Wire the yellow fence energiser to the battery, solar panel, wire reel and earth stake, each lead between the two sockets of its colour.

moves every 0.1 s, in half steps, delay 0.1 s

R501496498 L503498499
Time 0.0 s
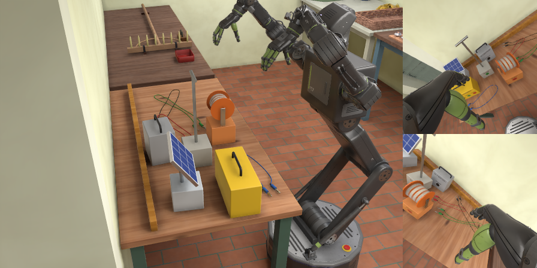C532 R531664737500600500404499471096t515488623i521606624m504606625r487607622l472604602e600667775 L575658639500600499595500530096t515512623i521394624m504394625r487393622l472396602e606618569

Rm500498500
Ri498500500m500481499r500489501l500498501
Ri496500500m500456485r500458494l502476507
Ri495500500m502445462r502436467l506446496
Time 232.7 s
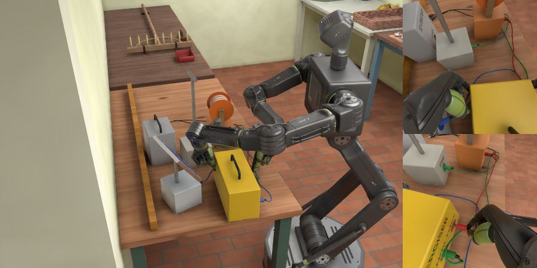C532 R548752584457581461494541591000t509547622i515560626m506545563r490543556l478542550e557701651 L506745583549585481540459418010t504469622i515432625m506456575r490460566l479461560e556683535

Lt529517503
Lt530516502
Lt531515502
Lt531514501
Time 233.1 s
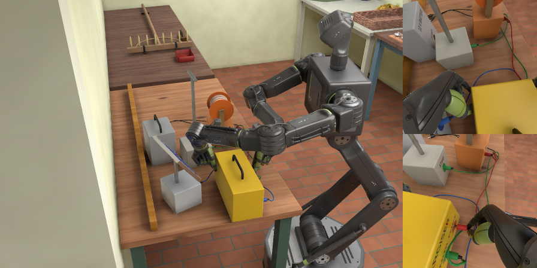C532 R548752585457581461494541591000t509547621i515560626m506545563r490544556l478542550e557701651 L507745583549585481540459418017t507476624i516431626m506456574r490460566l479461560e556683535

Lt528510500
Lt528506499
Lt527503499i499500499
Lt527501499
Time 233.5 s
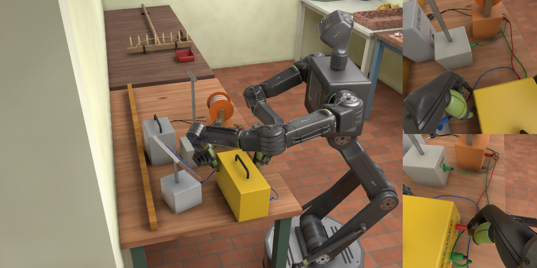C532 R547752585457581461494540591000t508549621i515561626m506545563r490544556l478542550e557701651 L507746582549585481539458418024t509483624i516431626m506456574r490460566l479461560e556683534

Rt512533479 Lt527499500
Lt527498500
Lt527498500
R489498499 Lt527498500
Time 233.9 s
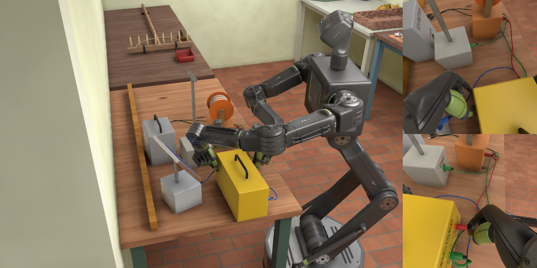C532 R548752585457581461494540591000t509549621i515561626m506545563r490544556l478542550e557701651 L507746582549585480539458418020t509479624i515431625m506456574r490460566l479461560e556683534

hold
Lt527500499
Lt527501499
hold
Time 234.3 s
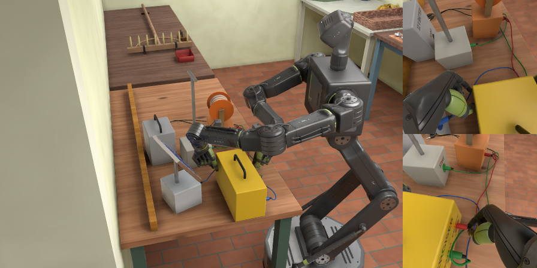C532 R548752585457581461494540591000t509550620i515562626m506545563r490544556l478542550e557701651 L507746582549585481539458418015t510474624i515431625m506456574r490460566l479461560e556683534

Lt526503500
hold
Lt526505500
Lt525507500
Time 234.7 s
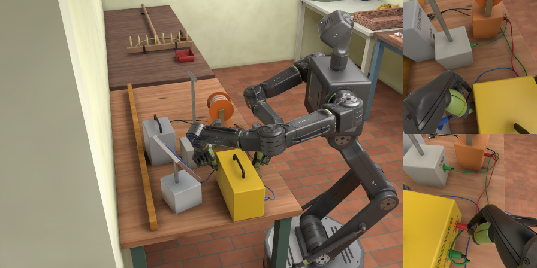C532 R548752585457581461494540591000t509549621i515562626m506545563r490544556l478542550e557701651 L507746582549585481540458418012t511471623i515431625m506456574r490460566l479461560e556683534

Lt525508501
Lt525509501
Lt525510501
Lt525511501
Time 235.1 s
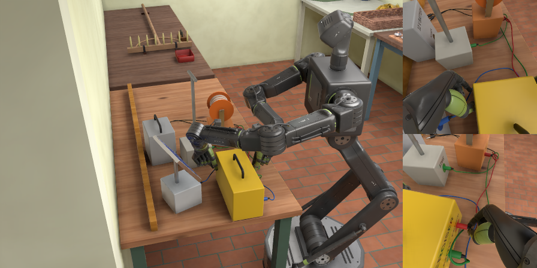C532 R547752585457581461494541591000t509549621i515562626m506545563r490544556l478542550e557701651 L507746582549585481540458418012t511471623i515431625m506456574r490460566l479461560e556683534

hold
Lt525511501
Lt526511501
hold
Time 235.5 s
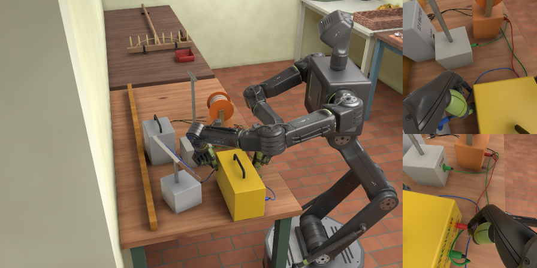C532 R548752585457581461494540591000t509550620i515562626m506545563r490544556l478542550e557701651 L507746582549585481540458418015t510474624i515431625m506456574r490460566l479461560e556683534

Lt526510501
hold
hold
hold
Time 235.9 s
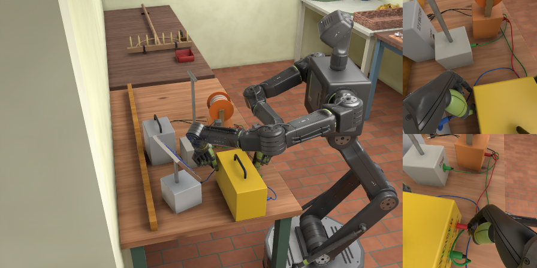C532 R548752585457581461494540591000t509550620i515562626m506545563r490544556l478542550e557701651 L507746582549585481539458418017t510476624i515431625m506456574r490460566l479461560e556683534

hold
Lt526506500
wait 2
R487498500 L522500510t526505500e503494493
R485498499 L530500512
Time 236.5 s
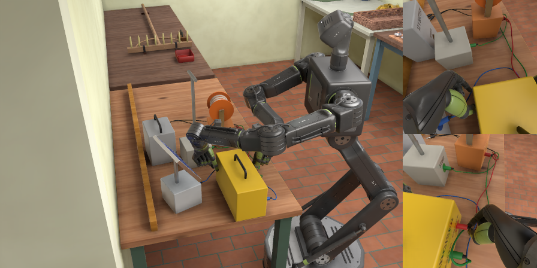C532 R548752585457581461494540591000t509550620i515562626m506545563r490544556l478542550e557701651 L507746582549585481539458418018t509476624i515431625m506456574r490460566l479461560e556683534

R480498500 L534500512t527504500
R479498499 L536504513t529504500
R478496500 L532506513t531503500
R478496500
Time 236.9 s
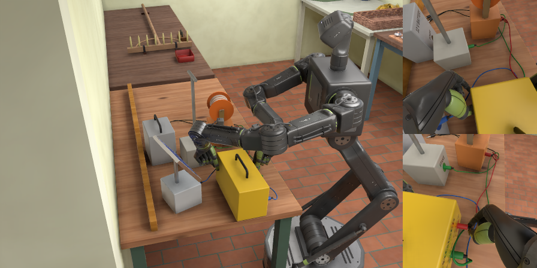C532 R548753584458582461494540591000t508551620i515562626m506545563r490544556l478542550e557701651 L509745583548585480540459418018t505476623i514430625m506456574r490460566l479461560e557681532

Lt517497501i501503500
Lt512492500i501508499m500500498r500500498l500499498
Lt512487498i503513497m500500497r500500497l500500497
Lt513488499i503516497m500500497
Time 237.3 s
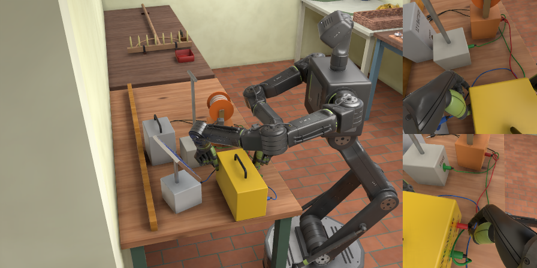C532 R547752584458582461494540591000t508551620i515563626m506545563r490544556l478542550e557701651 L509745583549585481541459419016t502472622i514427626m506456573r490460565l479461559e557681532

Lt513493500i502513498m500500497r500500497l501500497
Lt513498501i502511498m500500497r500500497
Li502512498m500500497l501499498
Lt513501502i502510499m500500497r500500497l500500498
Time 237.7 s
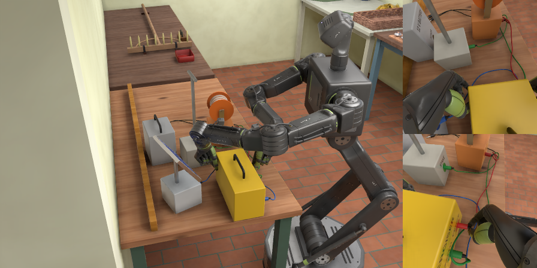C532 R547752584458582461494541591000t509550620i515562626m506545563r490544556l478542550e557701651 L509745583549586482542459419012t502468621i514426626m506456569r490460561l479461555e557681532

R481498502t512531480 L523506508m500500497r500499498l500499498
R491500505t510524487i508460480m500500502r500499501l500499501 L505506503t514500502i502512498m500500497r500499498
R502500505t508503498i504479492m500500504r501496504l501498505 L484506497t514502502i502511498l500499499
R506500505t505478504i500504499m500497508r500497508l501498507 L483506494t513502502i502509499r500499499
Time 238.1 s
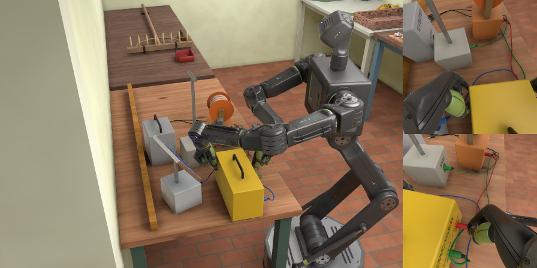C532 R547752584456581461494541591000t509549621i515561626m507545563r490543557l478541551e557701651 L508745583550585481541458419010t505468622i514430625m506456566r490459559l479460553e556682533

Rt505475503i499508499m500499506r500499505l501499505 L489502499t508507502i500497501m500500504r500500503l500501503
Rt504476502i499511500r500500503 L496498500t504508502
R504496502t501489501m500500502r500500502l500500502 Lt503508502m500500504
R506486507t500498500i500502500m500500502 L502498501m500500502r500500502l500500502
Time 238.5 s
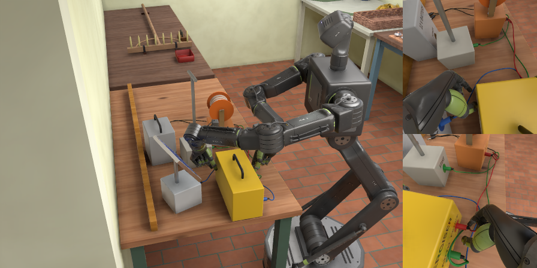C532 R547752585456580461493541591018t516523624i515569625m507544570r490540563l479539557e557701651 L505746582551584481540458418015t515474624i515431625m506456569r490459562l479460556e555683537

R506474512499502502500t499503500m500500502r500500502 Lm500500502r500500502
R509470513499504506500i500499500m500500502r500500502l500500501 Lt502503500m500500502l500500502
R511474514499504511500m500500502 Lm500500502r500500502
R509484509500502509500 Lt502502500m500500502r500500502l500500502
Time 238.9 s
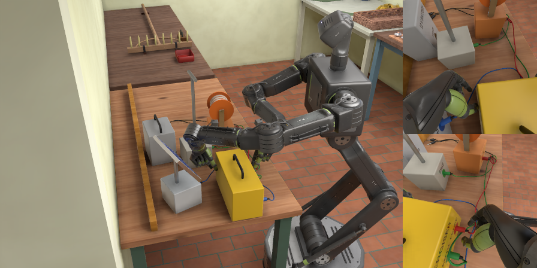C532 R549747587451578461493541591017t515525625i515570625m507543573r490540566l478539559e556699652 L505746582551584481540458418018t515477625i515431625m507457571r490459564l478461558e555683538

R505492504500502504500 Lt502501500m500500502
Lm500500502r500500501l501500501
Lt502500500
R501498503 L502496501t501500500
R499482511501496498500 L488486497500498500500
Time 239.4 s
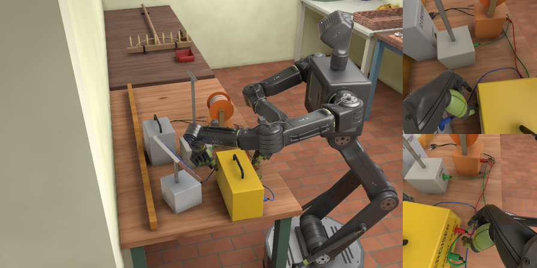C532 R549746587450577462493541591017t515525624i515570626m507544574r490540566l478539559e556699651 L505746582551584481540458418018t516477625i515431625m507457573r490459566l479461559e555683538

R497464521502490496500e485468522 L477472493498494499500
R494456537503482493500e476450546 L479444488496486500500t499499500
R491454551505472489500e473436567 L489418481493476501500t499498500
R490454557508466488500e476420575 L502404477491468500500
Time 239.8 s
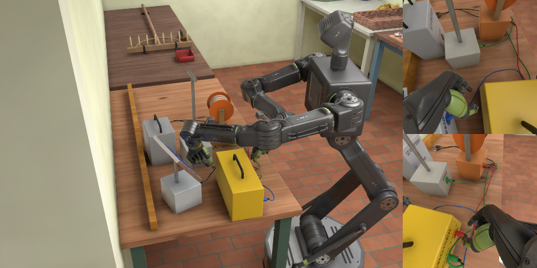C532 R548740591455579459487540591017t515525624i515570626m507544574r490540566l478539559e553693657 L501740580552584483544457421018t516477625i515431625m507457574r490459566l479461559e554680540

R493454557509466486500e484406572 L510400478489464499500t499499500
R493454557509466486500 L517402479491464500500
R490454557510466487500e502420576 L521406479493464501500
R489454557510466487500e507430574 L523410480493464501500e530448461
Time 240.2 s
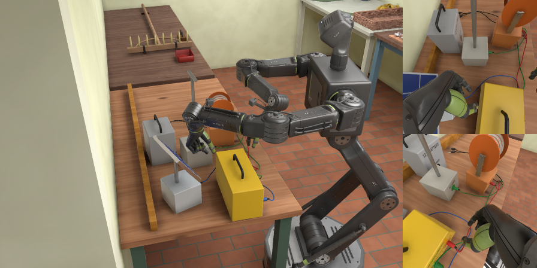C532 R547731603474585454468537587017t515525624i515570626m507544574r490540566l478539559e549676673 L502719575555583491562452438016t515475624i515431625m507457574r490459566l479461559e558668530

R490452555510466489500 L527412480492464503500e531446464
R489452557511466490500 L531414481494464504500e533452463
R486452558513466491500 L534420481496464505500e535460463
R477450558512466493500 L535424481496464505500e539462465
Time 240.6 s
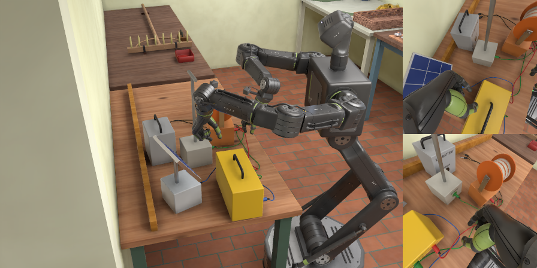C532 R545721615493590457449534579017t515525624i515570626m507544574r490540566l478539559e551663689 L508700571554584502578451460016t515475624i515431625m507457574r490459566l479461559e565657521

R465448561513466495500 L538430480496464505500e540464468
R448444562513470502500 L540432481497464507500
R434446560510474507500 L539436483498464508500
R424452553506480510500 L541440484500466509500
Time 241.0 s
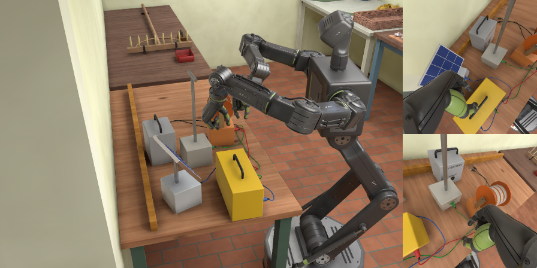C532 R537710629505594466432528567017t515525624i515570626m507544574r490540566l478539559e557658704 L515685567547587514588455485016t515475624i515431625m507457574r490459566l479461559e575649512

R416456546505486513500 L543444483500466509500
R413458543501490516500 L544448481502464510500
R412458540501490516500 L544452481502464510500
R412458540501488516500 L545456484502466510500
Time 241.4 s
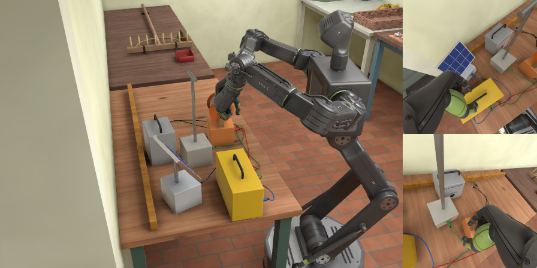C532 R518700639500595469422519559017t515525624i515570626m507544574r490540566l478539559e561656712 L523673563535590526592462509016t515475624i515431625m507457574r490459566l479461559e585645505

R413458543499488517500 L545460484504466511500
R413460543499490517500 L545464484506466512500e548496474
R413460543499490517500 L544466486507468514500
R415460539497490516500 L539472488506472512500
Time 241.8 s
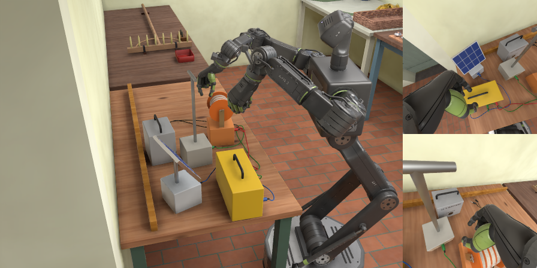C532 R498691648492595469415510552017t515525624i515570626m507544574r490540566l478539559e563656715 L532665560519591536590469532016t515475624i515431625m507457574r490459566l479461559e596644499

R420464537498490514500 L532478489505476509500
R435472529498490513500 L520486494502486505500
R455480521498494510500
R478490509499498506500 L502498501500500500500
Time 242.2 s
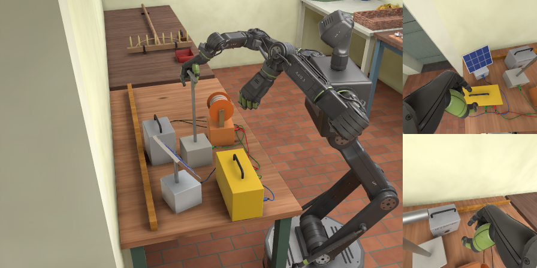C532 R481683656485593467411502545017t515525624i515570626m507544574r490540566l478539559e563656715 L538660557505591542585474546016t515475624i515431625m507457574r490459566l479461559e602645496

R496496503
hold
hold
hold
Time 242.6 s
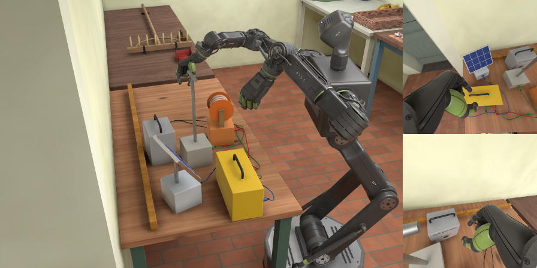C532 R478682657483593467410500544016t515525624i515570626m507544574r490540566l478539559e563657714 L538660557505591542585474546016t515475624i515431625m507457574r490459566l479461559e602645496

R502498501
B502498500
R502498501 B509493499
B520486497
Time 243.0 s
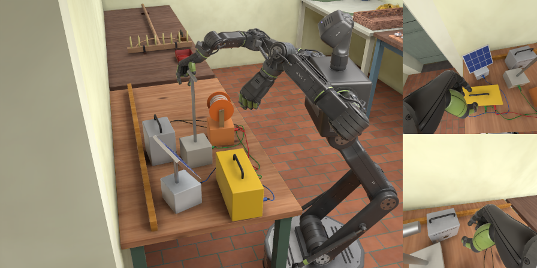C532 R478682657483593467411500545016t515525624i515570626m507544574r490540566l478539559e562657715 L538660557505591542585474546016t515475624i515431625m507457574r490459566l479461559e602645496

B531478496
B539471495
B545467494
B549464494
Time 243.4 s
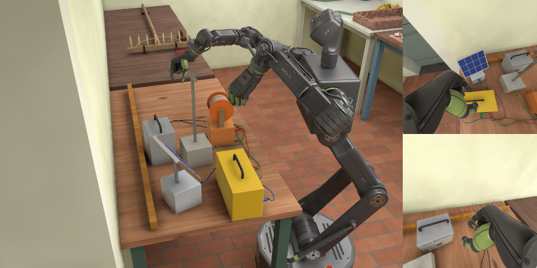C532 R466682668482593467411499546016t515525624i515569626m507544574r490540566l478539559e551657724 L526660567505591542585474545016t515475624i515431625m507457574r490459566l479461559e588644506

B550464494
B547465494
B542469494
B535474496
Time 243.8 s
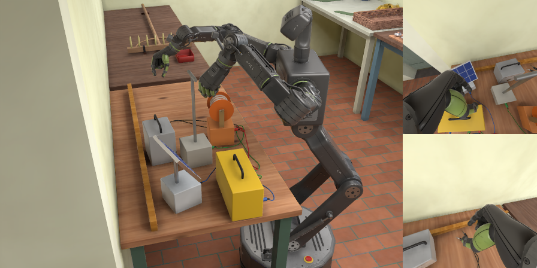C532 R444683687482593467412500547016t515525624i515569626m507544574r490540566l478539559e532657741 L502660586507591541586474544016t515475624i515431625m507457574r490459566l479461559e565645522

B527480497
B517487498
hold
hold
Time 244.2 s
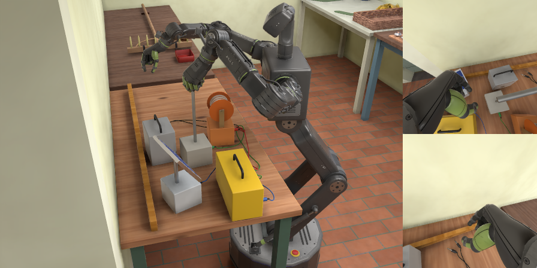C532 R433683699482593467412500548016t515525624i515569626m507544574r490540566l478539559e521656752 L489660597507591541587474543016t515475624i515431625m507457574r490459566l479461559e552645531

hold
hold
hold
hold
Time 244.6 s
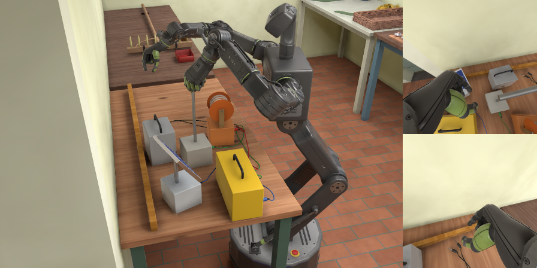C532 R435681697481593468412499548016t515525624i515569626m507544574r490540566l478539559e521656752 L491660595506591542587474543016t515475624i515431625m507457574r490459566l479461559e552645531

L499498506
hold
hold
hold
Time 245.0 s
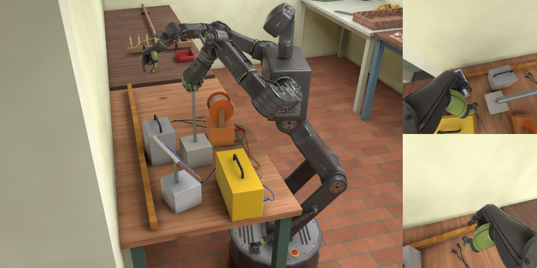C532 R433683698482593467412500548016t515525624i515569626m507544574r490540566l478539559e521657752 L490660596507591541587474543016t515475624i515431625m507457574r490459566l479461559e551645532

R504516502
R501538503i500499500
R503562504
R505578504500498500500
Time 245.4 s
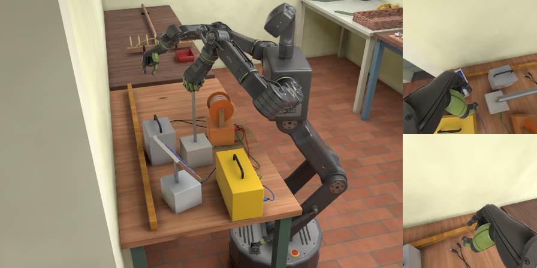C532 R433686698482593467412500548016t515525624i515569626m507544574r490540566l478539559e521658752 L490660596507591541587474543016t515475624i515431625m507457574r490459566l479461559e551645532

R505588503
R505592503t500502500i500498500
R505594503t500501500i499499500
R505596503500498500500t500502500i500498500
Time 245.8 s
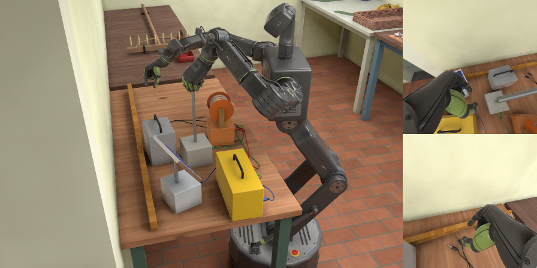C532 R434705699482593467412500548016t515525625i515568626m507544574r490540566l478539559e521667755 L490660596507591541587474543016t515475624i515431625m507457574r490459566l479461559e551645532

R505596504t500500499i499500500
R505596504t500500499
R505594504t500499500
R505592503498498499500
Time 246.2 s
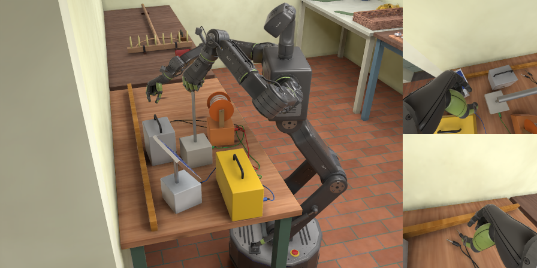C532 R434727699482593467412500547014t515526624i515568626m507544574r490540566l478539559e521677756 L490660596507591541587474543016t515475624i515431625m507457574r490459566l479461559e551645532

R504588500t500500501
R501580498
R499560493
R498538490
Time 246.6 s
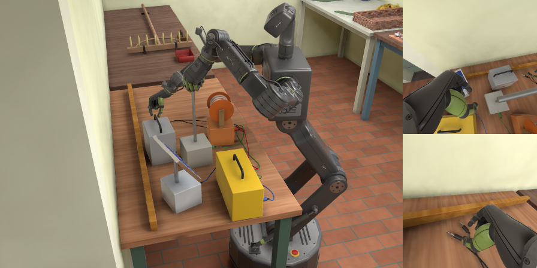C532 R434746699483593467411501546015t515526625i515568626m507544574r490540566l478539559e521687755 L490660596507591541587474543016t515475624i515431625m507457574r490459566l479461559e551645532

R498518495
hold
hold
hold
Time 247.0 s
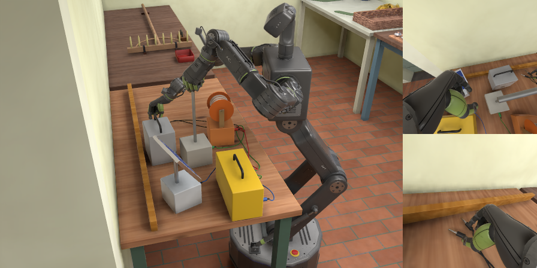C532 R434752698483593467411500546014t515526625i515568626m507544574r490540566l478539559e520690753 L490660596507591541587474543016t515475624i515431625m507457574r490459566l479461559e551645532

hold
hold
R501496503
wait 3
R504514497t500501500i500498500
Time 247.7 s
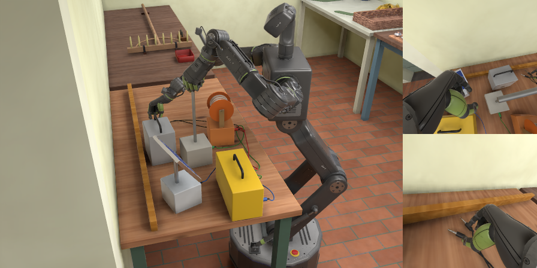C532 R434752698483593467411500546014t515526625i515568626m507544574r490540566l478539559e520689753 L490660596507591541587474543016t515475624i515431625m507457574r490459566l479461559e551645532

R503532493499502502500t500502499
R503540493500504500500t500502500
R501536494t500501500
R499530493
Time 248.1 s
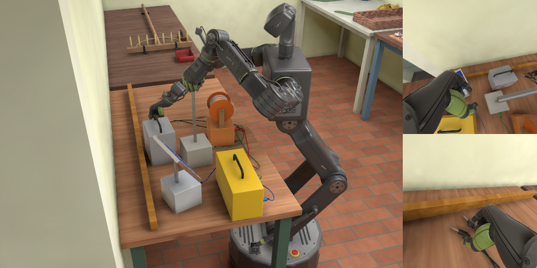C532 R434758697483593467412500547012t515528624i515566626m507544574r490540566l478539559e520693751 L490660596507591541587474543016t515475624i515431625m507457574r490459566l479461559e551645532

R501524494e493508486
R502512496
hold
R503508499500500500500
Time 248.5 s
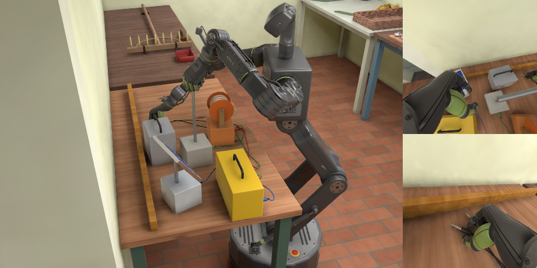C532 R433762696482593467412500548011t515528624i515566626m507544574r490540566l478539559e519694748 L490660596507591541587474543016t515475624i515431625m507457574r490459566l479461559e551645532

hold
hold
Rt500505500i501494500
hold
